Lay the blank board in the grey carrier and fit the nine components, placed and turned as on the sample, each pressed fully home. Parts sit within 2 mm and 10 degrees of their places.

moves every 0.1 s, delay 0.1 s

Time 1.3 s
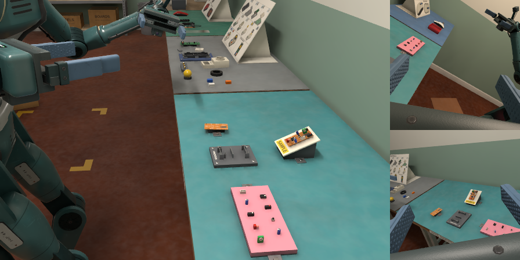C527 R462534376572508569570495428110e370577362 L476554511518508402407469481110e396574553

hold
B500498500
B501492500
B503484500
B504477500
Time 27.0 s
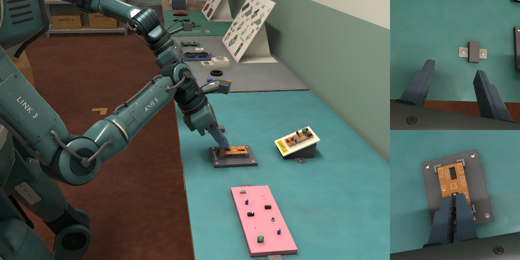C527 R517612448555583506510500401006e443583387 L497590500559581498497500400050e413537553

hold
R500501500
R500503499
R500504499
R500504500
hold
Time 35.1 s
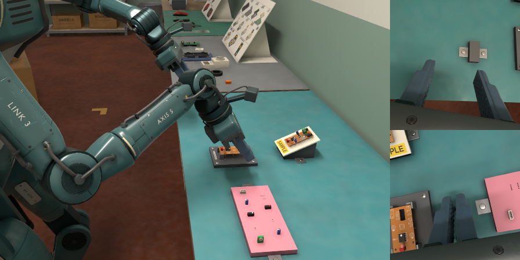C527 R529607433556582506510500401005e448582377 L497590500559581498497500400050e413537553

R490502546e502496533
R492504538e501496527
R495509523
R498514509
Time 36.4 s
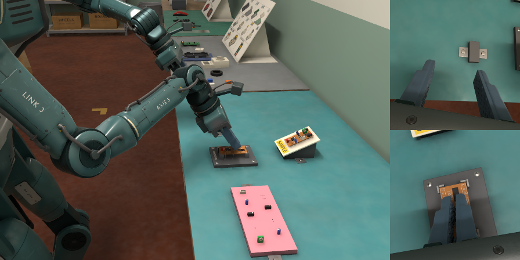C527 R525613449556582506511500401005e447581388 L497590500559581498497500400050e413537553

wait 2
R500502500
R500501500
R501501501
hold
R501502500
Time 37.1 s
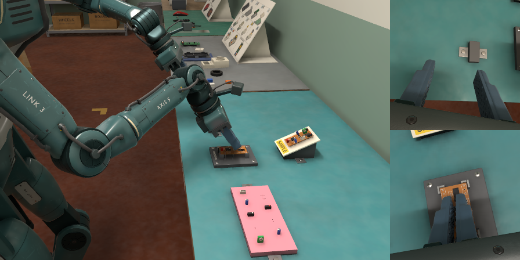C527 R525613449556583506511500401005e448580389 L497591500559581498497500400050e413537553

hold
R500501500
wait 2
R500504500
R500507500
R500509500
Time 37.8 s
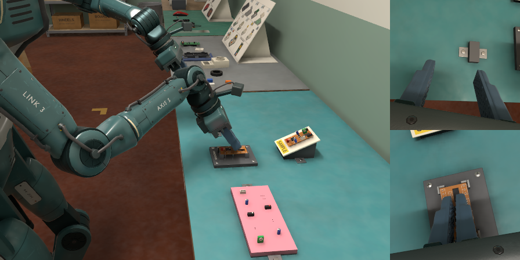C527 R525613449556582506511500401005e448580389 L497590500559581498497500400050e413537553

R500512500
hold
hold
R500507500
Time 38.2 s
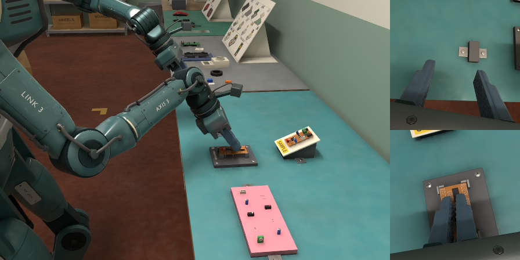C527 R525614449557582506511500401005e447581389 L497590500559581498497500400050e413537553

R500503500
R500500500
R500498500
R500497500
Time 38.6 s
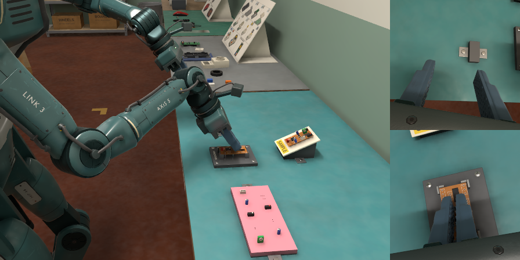C527 R525614449556583506511500401005e448581389 L497591500559581498497500400050e413537553

hold
hold
hold
R500502500
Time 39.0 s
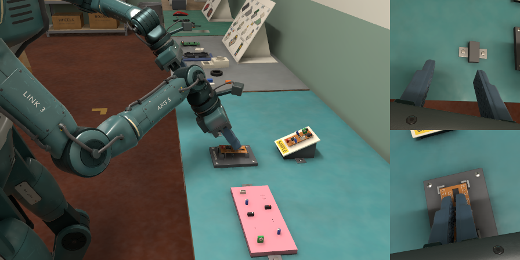C527 R525613449556583506511500401005e448580389 L497590500559581498497500400050e413537553

R500503500500500500510
R499502500500500500505
hold
hold
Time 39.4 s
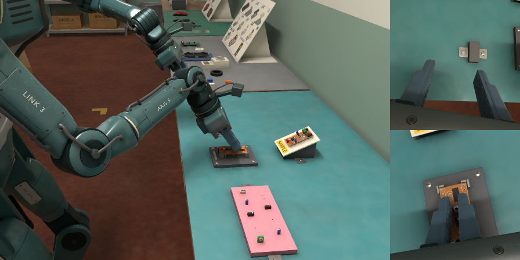C527 R525614449556583506511500401010e448581388 L497590500559581498497500400050e413537553

R500499500
R500492500
R501484498500500500510
R501482487
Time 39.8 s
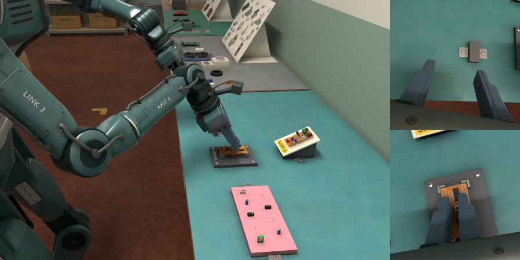C527 R525611449556583506511500401010e448580388 L497591500559581498497500400050e413537553

R500485474e498504483
R500492460e493507472
R501499450e491508463
R502503447e490506460
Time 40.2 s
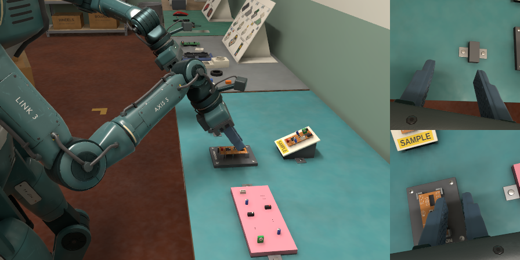C527 R525606433556583506511500401020e446583376 L497591500559581498497500400050e413537553

R502504449e490504462
R501505456e490502467
R501508465e491500474
R501509474e492500481
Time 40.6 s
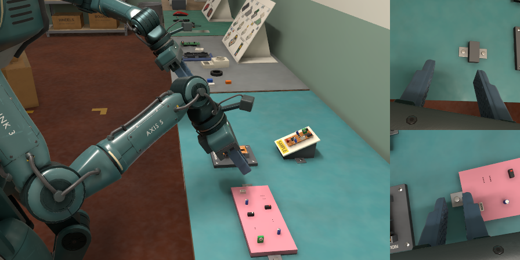C527 R526608415556583506511500401020e443584364 L497590500559581498497500400050e413537554

R500509481e494500487
R500506490e496500493
hold
hold
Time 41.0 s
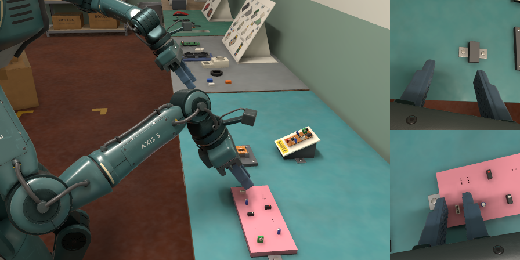C527 R526611408556583506511500401020e440584358 L497590500559581498497500400050e413537553

hold
R500505501
R501511501500499501500
R500512500
R500509500500500500500
